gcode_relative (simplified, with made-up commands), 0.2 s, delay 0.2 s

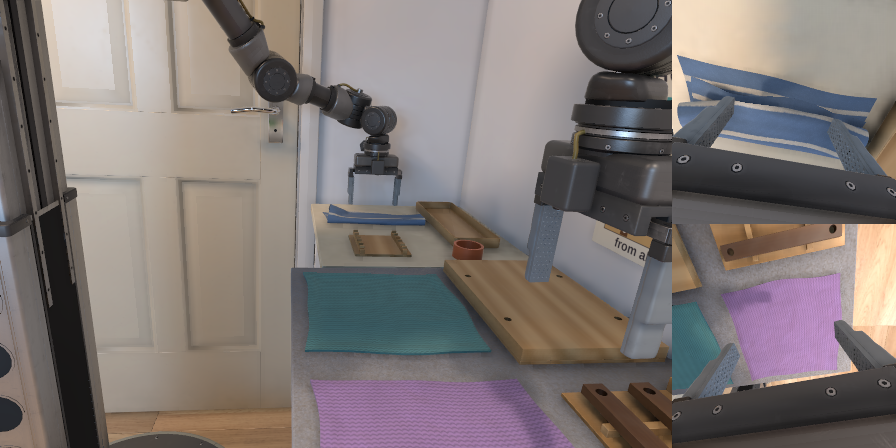R 519 -401 180, 0 0 -100, 0 -100 0, 110. L 543 414 48, 0 0 -100, 100 -9 0, 108. Base. Camera 267 -686 335, 15 94 -30, 99 -15 5

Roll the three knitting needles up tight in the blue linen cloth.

T2 G91 G1 X-0.4 Y-2.6 Z-0.4
